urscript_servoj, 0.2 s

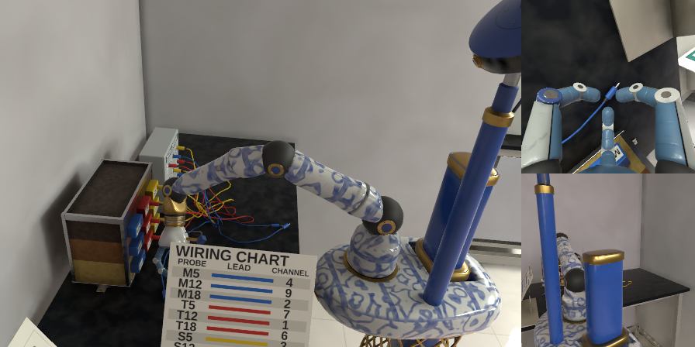R joints 9 57 -13 70 -137 -69 115, 629 -37 54, 3 49 -87, 89 39 25, 26, tips 0 -21 133, 18 10 132, -18 10 133. Torso joints 569. Base. Camera 595 962 990, -16 -85 -50, -99 15 7
servoj([0.1512, 0.9981, -0.2262, 1.2132, -2.3919, -1.1989, 2.0102])
rq_move(209)
set_thumb([0.000, -0.021, 0.133])
set_index([0.018, 0.010, 0.132])
set_middle([-0.018, 0.010, 0.133])
set_torso([0.569])
set_base([0.000, 0.000, 0.0000])

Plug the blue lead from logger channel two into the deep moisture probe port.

servoj([0.1503, 0.9976, -0.2262, 1.2149, -2.3882, -1.1931, 2.0107])
set_thumb([0.000, -0.022, 0.133])
set_index([0.018, 0.010, 0.133])
set_base([0.000, 0.000, 0.0001])
